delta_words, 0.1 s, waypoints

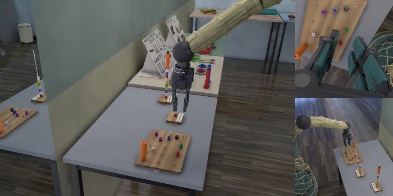R 142 537 1058, 1 100 1, 99 0 -17, 28. Camera 744, 0 43 90, 100 -1 0

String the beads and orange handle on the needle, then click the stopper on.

R left 1 down 24 near 16 ccw 2
